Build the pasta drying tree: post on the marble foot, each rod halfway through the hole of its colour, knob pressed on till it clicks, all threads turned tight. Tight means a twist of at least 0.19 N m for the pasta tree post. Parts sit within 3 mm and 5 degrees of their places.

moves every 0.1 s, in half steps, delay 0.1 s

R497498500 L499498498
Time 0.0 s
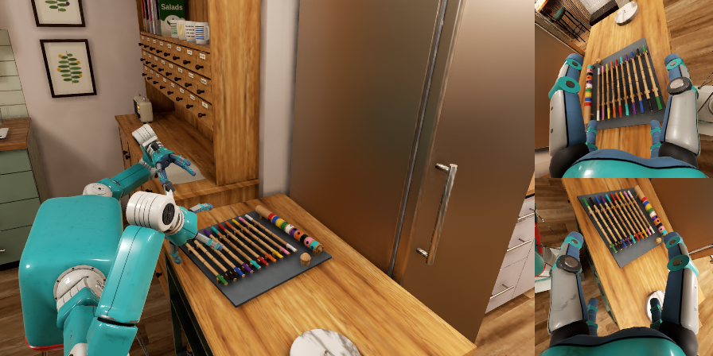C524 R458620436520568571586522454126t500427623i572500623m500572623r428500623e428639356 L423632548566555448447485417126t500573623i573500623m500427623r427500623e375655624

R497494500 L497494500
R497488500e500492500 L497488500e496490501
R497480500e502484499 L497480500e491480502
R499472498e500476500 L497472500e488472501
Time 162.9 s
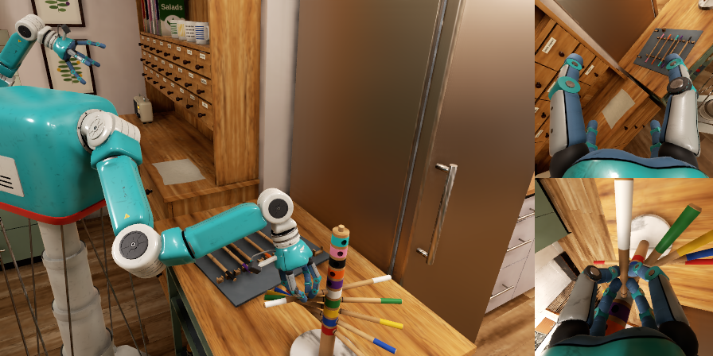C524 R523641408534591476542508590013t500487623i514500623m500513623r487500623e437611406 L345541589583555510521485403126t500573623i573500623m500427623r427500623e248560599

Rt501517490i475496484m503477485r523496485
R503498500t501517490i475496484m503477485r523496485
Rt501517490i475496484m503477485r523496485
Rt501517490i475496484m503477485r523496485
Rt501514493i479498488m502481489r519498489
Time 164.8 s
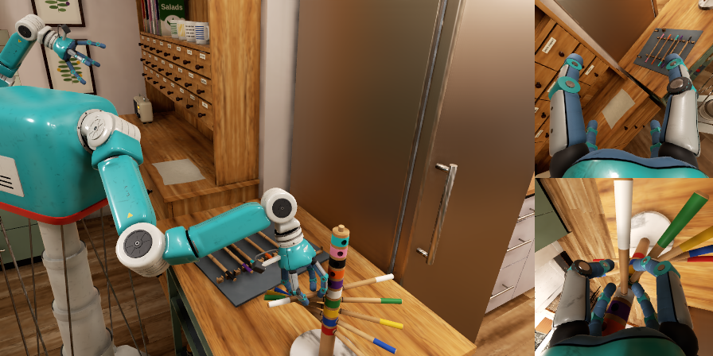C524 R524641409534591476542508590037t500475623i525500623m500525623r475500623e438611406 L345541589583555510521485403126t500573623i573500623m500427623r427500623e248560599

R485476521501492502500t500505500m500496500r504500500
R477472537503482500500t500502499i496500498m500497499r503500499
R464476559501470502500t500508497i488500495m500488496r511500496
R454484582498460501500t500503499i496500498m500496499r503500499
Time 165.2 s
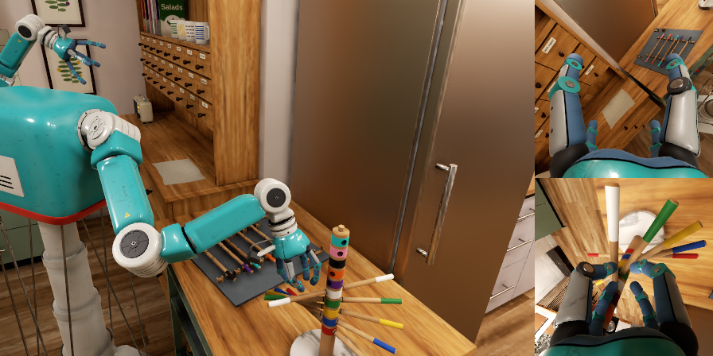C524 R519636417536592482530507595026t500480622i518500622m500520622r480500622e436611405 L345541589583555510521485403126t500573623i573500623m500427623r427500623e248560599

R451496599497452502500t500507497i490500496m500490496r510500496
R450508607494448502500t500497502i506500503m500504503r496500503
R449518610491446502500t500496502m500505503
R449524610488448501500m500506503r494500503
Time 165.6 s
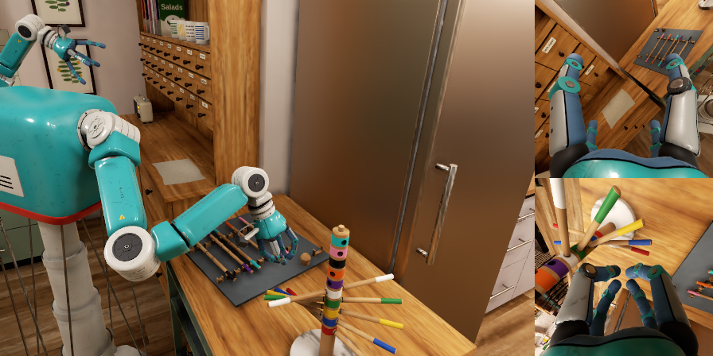C524 R508637440540591492492512599022t500482622i516500622m500517622r483500622e432613404 L345541589583555510521485403126t500573623i573500623m500427623r427500623e248560599

R448532608488448501500i504500501
R451540606488448501500
R452546603491448502500m500501500
R453550602495448504500
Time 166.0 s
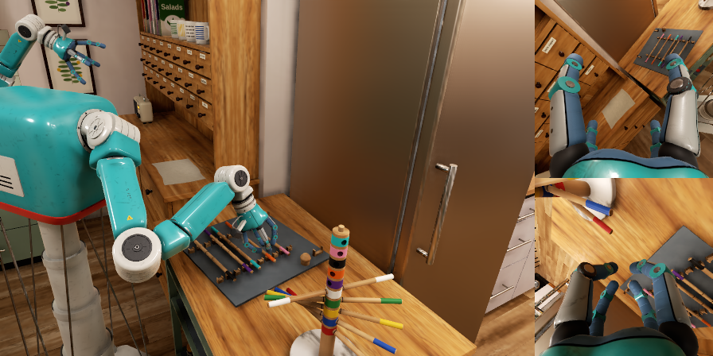C524 R498646464541591500455520587027t500480623i520500623m500520623r480500623e434615407 L345541589583555510521485403126t500573623i573500623m500427623r427500623e248560599

R455554598499448508500
R457558597501448512500e529512526
R459562595503446518500
R460566594503444525500
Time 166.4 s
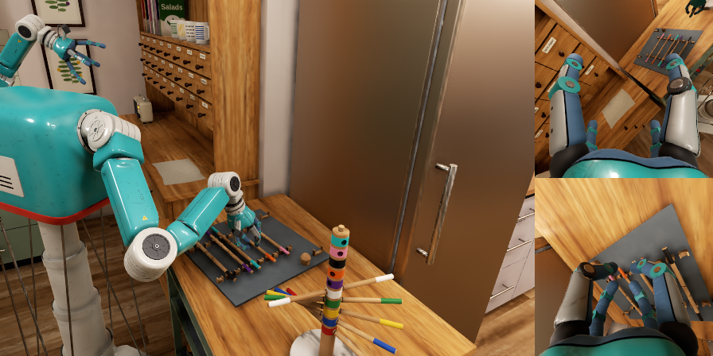C524 R489657483532594512427517566027t500480623i520500623m500520623r480500623e438618412 L345541589583555510521485403126t500573623i573500623m500427623r427500623e248560599

R461566591503444530500
R462566590503444535500
R466566582502450533500
R471564569501458529500
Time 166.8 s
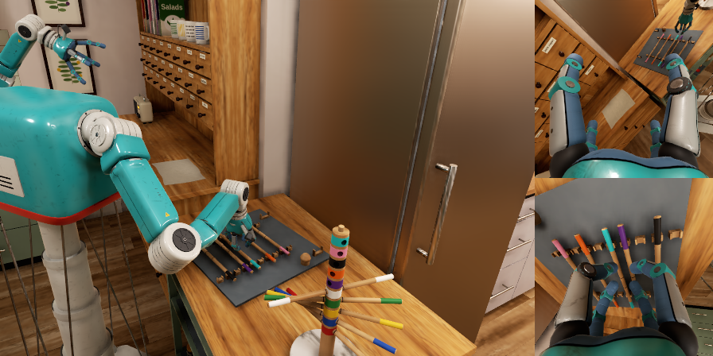C524 R479675505499598522404493526027t500480623i520500623m500520623r480500623e451623427 L345541589583555510521485403126t500573623i573500623m500427623r427500623e248560599

R480556547501470522500
R487546527501482514500
R494532512500492507500
R497518502
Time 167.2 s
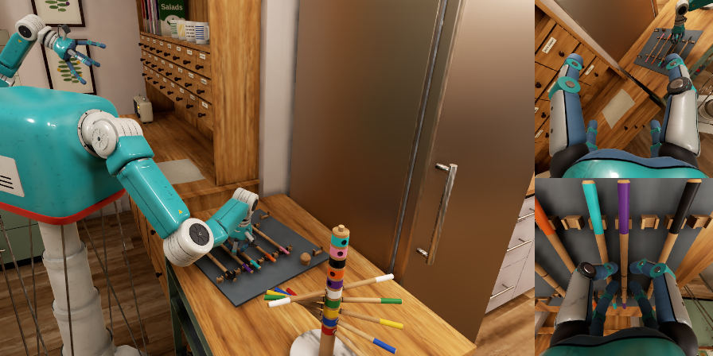C524 R475685512484597521402481511027t500480623i520500623m500520623r480500623e453626435 L345541589583555510521485403126t500573623i573500623m500427623r427500623e248560599

R499506498
hold
hold
hold
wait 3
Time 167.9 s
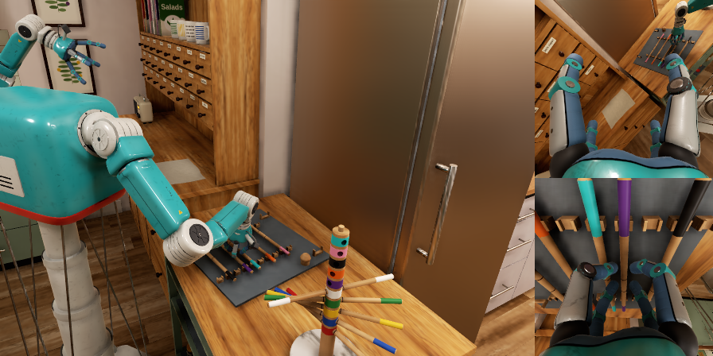C524 R475686512484596521402481511027t500480623i520500623m500520623r480500623e453627436 L345541589583555510521485403126t500573623i573500623m500427623r427500623e248560599

R500504500
R500512500
R498520501499500498500
R498526501
R498522501
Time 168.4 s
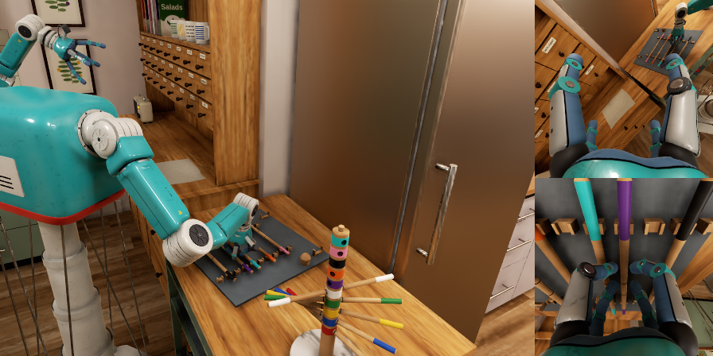C524 R475690513484597520402482511027t500480623i520500623m500520623r480500623e452628437 L345541589583555510521485403126t500573623i573500623m500427623r427500623e248560599

R498516501497500500500
hold
R500500500500500500500
hold
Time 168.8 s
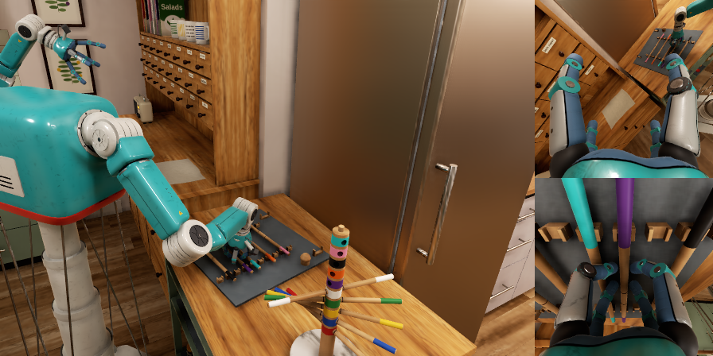C524 R475693513485597519402482511027t500480623i520500623m500520623r480500623e452629439 L345541589583555510521485403126t500573623i573500623m500427623r427500623e248560599

hold
hold
Rt500505500i495500500m500494500r505500500
hold
Rt500505500i495500500r505500500
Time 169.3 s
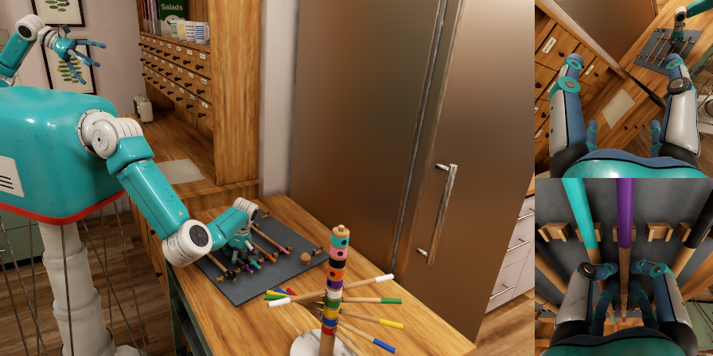C524 R475693513484597519402482511023t500482623i519500623m500518624r481500623e452629438 L345541589583555510521485403126t500573623i573500623m500427623r427500623e248560599

Rt500505500i495500500m500494500r506500500
Rt500500499i499500500m500496500r506500500
Rt500502499i498500499m500497499r502500499
Rt500508496i488500494m500488494r511500494
Rt500515492i479500488m500479487r519500488
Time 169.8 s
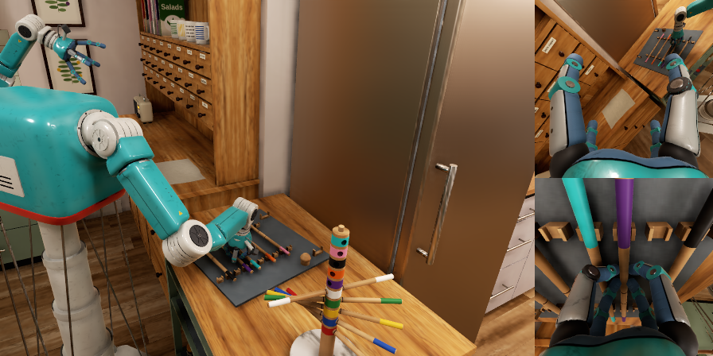C524 R475693513484597519402482511018t500484623i517500624m500515624r486500624e452629438 L345541589583555510521485403126t500573623i573500623m500427623r427500623e248560599

Rt500519489i474500483m500474482r525500483
R499498498i475500484r524500484
Rt500517490i476500485
hold
hold
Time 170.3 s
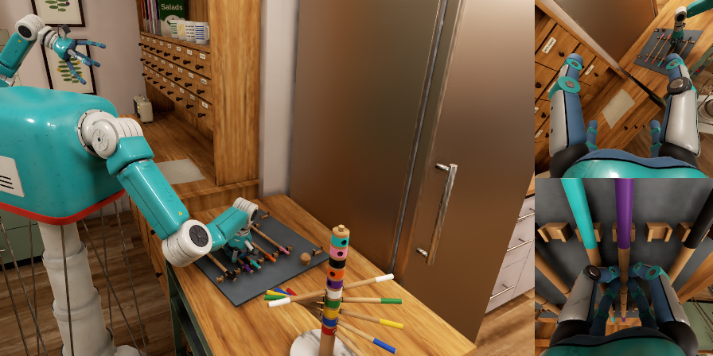C524 R475693513484597519402482511013t500487622i514500622m500513623r487500623e452629438 L345541589583555510521485403126t500573623i573500623m500427623r427500623e248560599

R500490500
R499480498
R501464492502502499500
R505448484502506499500
R507430470500514497500e497480462
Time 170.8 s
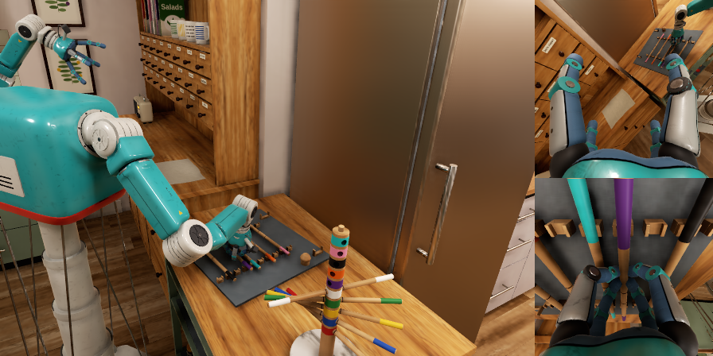C524 R475688512485597520402483512013t500487622i513500622m500513623r487500623e453626435 L345541589583555510521485403126t500573623i573500623m500427623r427500623e248560599

R512414456502520496500e492474449
R516406441504526495500e487466435
R518400430504532495500e480462430
R519398421504536495500
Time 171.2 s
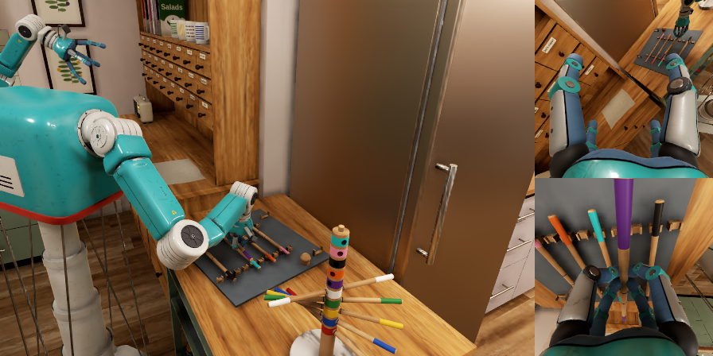C524 R478669502492597524405485528013t500487622i513500622m500513623r487500623e450619422 L345541589583555510521485403126t500573623i573500623m500427623r427500623e249560599

R520400420502536493500
R519404419502538493500
R520408416501540492500
R518414410501542492500
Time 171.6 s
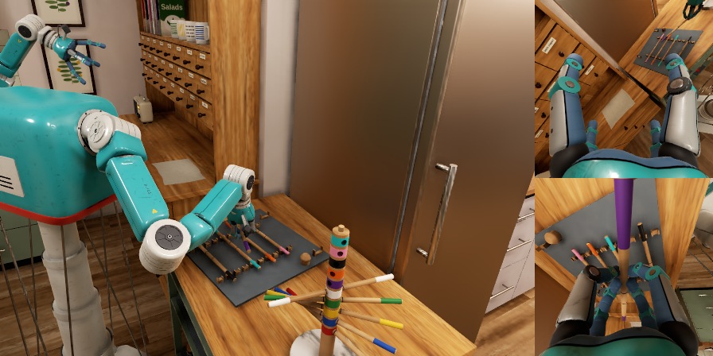C524 R483648484505596526417489554013t500487622i513500622m500513623r487500623e442611408 L345541589583555510521485403126t500573623i573500623m500427623r427500623e249560599

R519420404501542492500
R517432398500546490500
R516444394499550488500
R514458388496554488500
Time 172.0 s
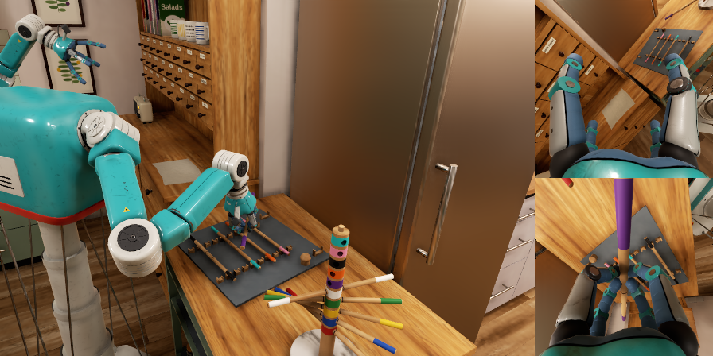C524 R487634465518595524435494576013t500487622i513500622m500513623r487500623e433606401 L345541589583555510521485403126t500573623i573500623m500427623r427500623e249560599

R509472381496556488500
R504486378496556488500
R502494374494556489500
R497500375493550490500e432512498
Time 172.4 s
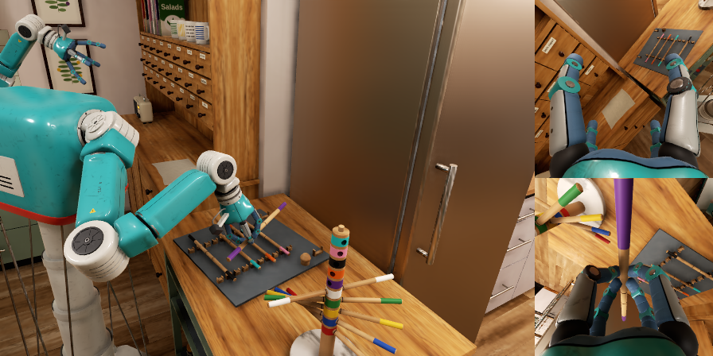C524 R489627436535593508476501597013t500487622i513500622m500513623r487500623e413604394 L345541589583555510521485403126t500573623i573500623m500427623r427500623e249560599

R493504376494544492500e440528512
R488508377494536495500e444522512
R484512378495526496500e453524517
R480514375498516497500e456520515
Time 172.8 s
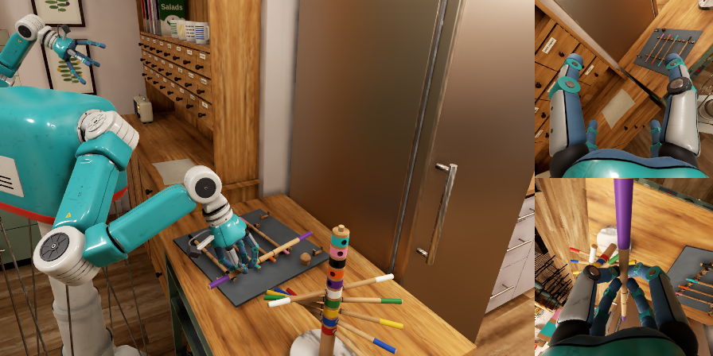C524 R488628412540591494505505600013t500487622i513500622m500513623r487500623e403608396 L345541589583555510521485403126t500573623i573500623m500427623r427500623e249560599

R478514377499508498500e468522517
R480514385e480512510
R482514399e490508507
R492510422e505510506
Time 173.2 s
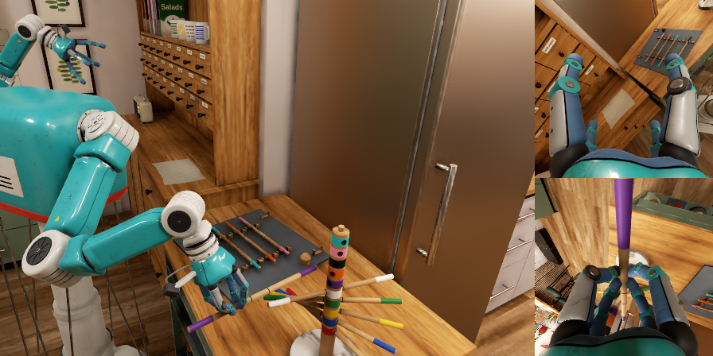C524 R483632383540591490512506599013t500487622i513500622m500513623r487500623e396612399 L345541589583555510521485403126t500573623i573500623m500427623r427500623e249560599

R500508450t500516491i477499486e511508504
R506504478
R509498496
R507498502
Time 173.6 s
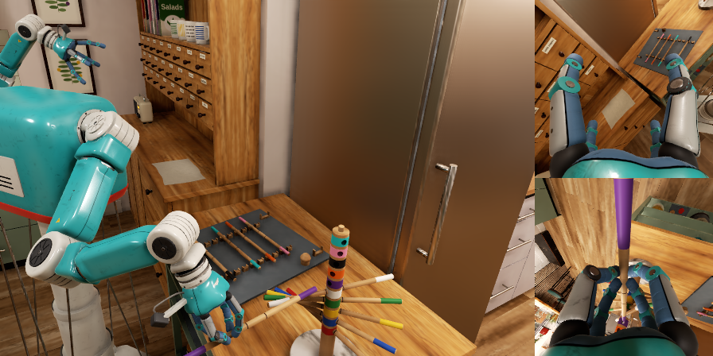C524 R483634373540591489512506599013t500487622i513500622m500513623r487500623e398613400 L345541589583555510521485403126t500573623i573500623m500427623r427500623e248560599

hold
hold
hold
R506496505
R513496508
